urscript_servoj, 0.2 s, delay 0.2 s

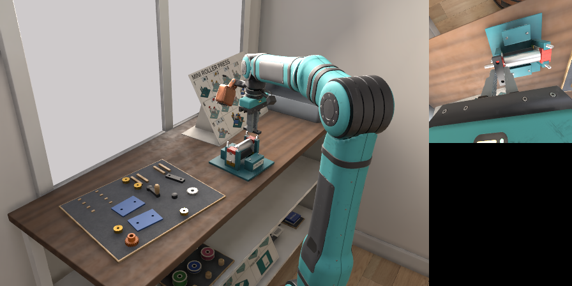R joints 51 -6 109 0 77 -33, 393 -416 130, 0 0 -100, 31 95 0, 17. Camera 32 795 740, 34 -81 -47, -92 -39 2
servoj([0.8968, -0.1002, 1.9015, 0.0008, 1.3362, -0.5830])
rq_move(216)

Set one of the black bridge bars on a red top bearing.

servoj([0.8971, -0.0949, 1.9212, 0.0008, 1.3132, -0.5920])
rq_move(254)
